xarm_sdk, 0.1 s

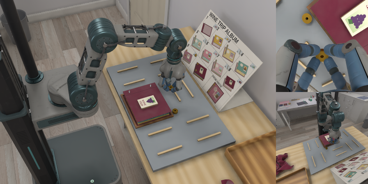R 514 -188 118, 0 0 -100, -15 99 0, 18, tips 0 -18 157, 18 0 157, 0 18 157, -18 0 157. Base. Camera 59 -1006 1111, 23 63 -74, 94 -35 0
arm.set_servo_cartesian([513.9, -187.7, 118.5, 179.8, 0.3, -171.1])
arm.set_gripper_position(93)
arm.move_thumb(0.0, -18.2, 156.5)
arm.move_index(18.4, 0.0, 156.8)
arm.move_middle(0.0, 18.3, 157.1)
arm.move_ring(-18.2, 0.0, 156.8)
base.move(0.0, 0.0, 0.0)

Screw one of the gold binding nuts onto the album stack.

arm.set_servo_cartesian([490.7, -152.5, 118.5, 179.7, 0.1, -147.0])
arm.set_gripper_position(16)
arm.move_thumb(0.0, -5.6, 150.4)
arm.move_index(-2.7, 0.0, 144.6)
arm.move_middle(0.0, -2.0, 145.5)
arm.move_ring(2.7, 0.0, 144.7)
